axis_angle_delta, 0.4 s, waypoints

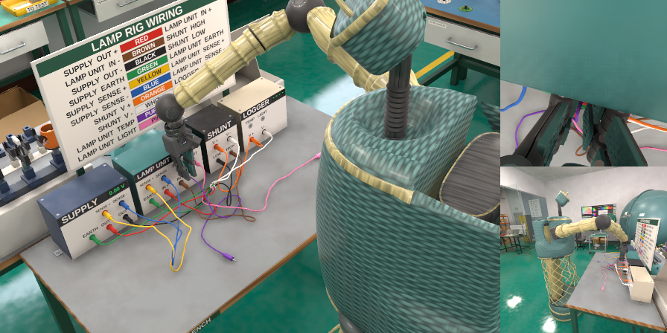R 777 -119 893, -11 2 -99, -21 -98 1, 13. Base. Camera -321 911 2064, 50 -61 -62, -81 -58 -8

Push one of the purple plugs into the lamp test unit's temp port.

position: 1.3 -0.2 0.0; rotation: 0.02 -0.99 -0.10 0.3; gripper: 0.0
base: 0.0 0.0 0.0
